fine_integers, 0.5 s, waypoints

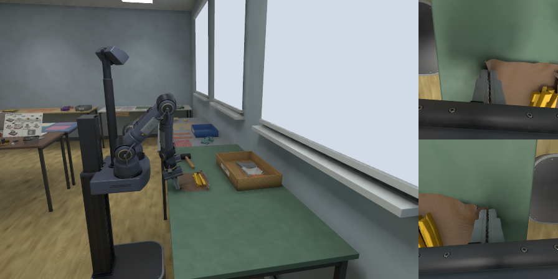R 342 -158 25, 25 0 -97, -97 -1 -25, 2. L 354 86 25, 24 0 -97, 97 1 24, 2. Base. Camera 260 -1587 688, 19 95 -25, 98 -19 0
34164,-15822,2533,-21011,20731,-2623,183,35430,8639,2464,20835,20999,2621,204,0,0,0

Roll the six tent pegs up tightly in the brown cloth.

33567,-15855,3642,-21006,20724,-2640,3012,34715,8631,3629,20829,20990,2640,2976,-86,-10,-1
